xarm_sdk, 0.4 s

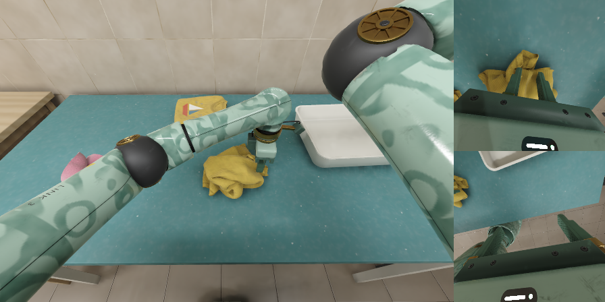R 383 -422 318, 0 0 -100, 0 -100 0, 110. L 519 -101 55, 0 0 -100, -100 8 0, 31. Base. Head 0 49. Camera 187 0 491, 66 0 -75, 0 -100 0
right.set_servo_cartesian([383.0, -421.9, 318.3, -180.0, 0.0, 0.0])
right.set_gripper_position(850)
left.set_servo_cartesian([518.5, -101.4, 54.5, 180.0, -0.2, -94.7])
left.set_gripper_position(240)
base.move(0.0, 0.0, 0.0)
head.move(0.0, 48.7)

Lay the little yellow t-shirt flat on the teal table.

left.set_servo_cartesian([518.4, -101.7, 54.7, 180.5, -0.2, -94.7])
left.set_gripper_position(178)
base.move(0.0, -0.2, 0.0)
head.move(-0.1, 48.8)
